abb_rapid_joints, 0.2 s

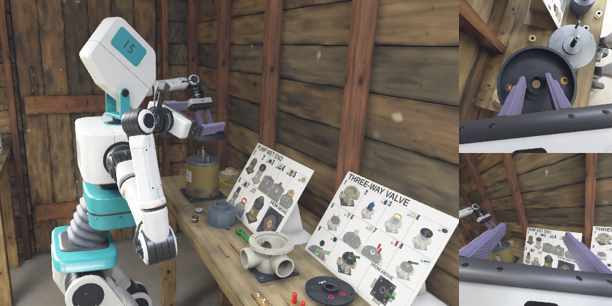R joints 7 63 88 129 -55 91 33, 250 -336 463, 82 56 -7, 51 -79 -33, 128. L joints -47 130 47 60 -38 87 -68, 549 365 260, 15 -44 -88, -94 -34 0, 42. Torso joints 282. Base. Camera -159 -1420 656, 40 88 -25, 91 -41 2
T_ROB_R: MoveAbsJ [6.9,63.1,88.1,129.3,-55.3,91.3,32.6], vmax, fine, tool0;
T_ROB_R: g_MoveTo 128.0;
T_ROB_L: MoveAbsJ [-46.7,130.0,47.5,60.1,-38.0,87.1,-67.6], vmax, fine, tool0;
T_ROB_L: g_MoveTo 42.2;
Set_torso [282.5];
Set_base [0.0,0.0,0.0];

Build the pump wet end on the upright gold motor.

T_ROB_R: MoveAbsJ [6.9,62.8,88.2,129.5,-55.3,91.4,32.6], vmax, fine, tool0;
T_ROB_L: MoveAbsJ [-44.4,128.6,48.8,68.3,-38.7,85.9,-65.4], vmax, fine, tool0;
T_ROB_L: g_MoveTo 32.2;
Set_torso [283.9];
